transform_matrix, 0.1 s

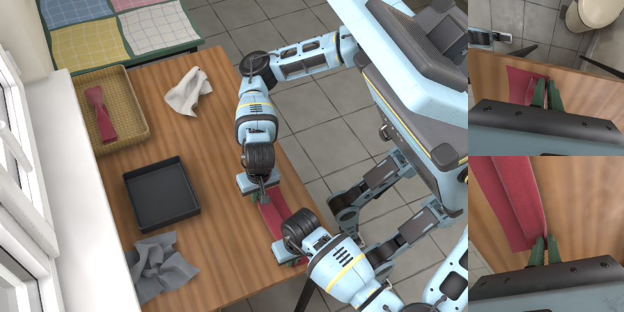R 464 -108 15, -1 1 -100, 100 -1 -1, 9. L 459 104 15, -1 0 -100, 100 0 -1, 8. Base. Camera 771 449 1148, -22 -52 -83, -92 39 0
right matrix: 0.007 1.000 -0.007 0.464 1.000 -0.007 0.010 -0.108 0.010 -0.007 -1.000 0.015; gripper: 0.009
left matrix: 0.005 1.000 -0.007 0.459 1.000 -0.005 -0.004 0.104 -0.004 -0.007 -1.000 0.015; gripper: 0.008
base: 0.000 0.000 0.000

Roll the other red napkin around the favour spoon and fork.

right matrix: 0.008 1.000 -0.007 0.463 1.000 -0.008 0.009 -0.108 0.009 -0.007 -1.000 0.013; gripper: 0.004
left matrix: 0.005 1.000 -0.008 0.458 1.000 -0.005 -0.004 0.105 -0.004 -0.008 -1.000 0.013; gripper: 0.003
